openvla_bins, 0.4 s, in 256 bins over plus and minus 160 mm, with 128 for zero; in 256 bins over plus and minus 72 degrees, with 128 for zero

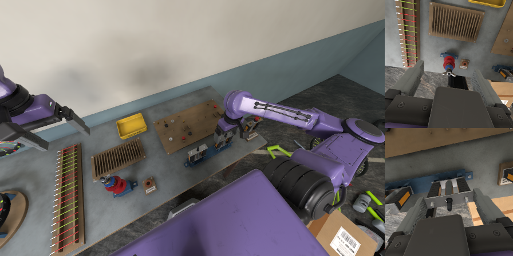R 156 37 603, 1 60 80, 88 -39 28, 92. L -357 26 359, 0 58 82, 89 -37 26, 94. Base. Head -27 55. Camera 620, 0 -58 -82

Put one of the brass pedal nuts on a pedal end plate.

128 122 121 129 128 128 255 128 128 128 128 128 128 255 128 128 128 128 128
